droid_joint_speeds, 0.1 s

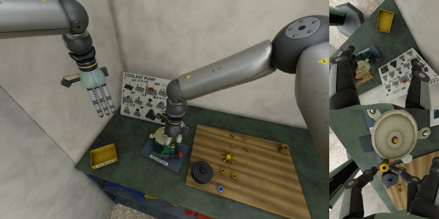R joints 111 9 -131 99 -50 15 -146, 509 -45 1036, 0 1 -100, 81 -58 -1, 30, tips 0 -25 145, 23 102 129, 0 23 147, -23 99 132. L joints 126 31 -126 88 -76 30 -9, 587 246 1226, -1 0 -100, 87 49 -1, 126, tips 0 76 145, 23 -74 147, 0 -74 147, -23 -74 147. Torso joints 891. Base. Head -1 45. Camera 138 0 1620, 70 -1 -71, -2 -100 0

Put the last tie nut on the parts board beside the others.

[-0.20, 0.12, 0.28, -0.05, -0.31, -0.15, 1.56, 0.76, 0.000, 0.000, 0.000, 0.000, 0.000, 0.000, 0.000, 0.000, 0.000, 0.000, 0.000, 0.000, 0.00, 0.01, 0.00, 0.00, 0.00, 0.00, 0.00, 0.00, 0.000, 0.000, 0.000, 0.000, 0.000, 0.000, 0.000, 0.000, 0.000, 0.000, 0.000, 0.000, 0.000, 0.000, 0.000, 0.00, 0.00, 0.00]
